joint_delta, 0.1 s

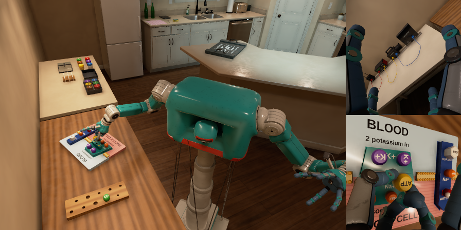R joints -34 30 39 124 28 -77 123, 192 -650 969, 34 -45 -82, -80 -61 0, 22, tips 0 -19 123, 94 0 110, 0 16 123, 17 0 79. L joints -14 37 61 123 -63 82 -129, 289 462 1253, 75 -65 -14, -66 -75 -3, 126, tips 0 73 123, 73 0 123, 0 -73 123, -73 0 123. Torso joints 585. Base. Camera 962 237 1904, -74 -35 -57, -45 89 3

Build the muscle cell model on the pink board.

R499491497497492514497485t500504498i500500500m500493497r500500501 B500500500
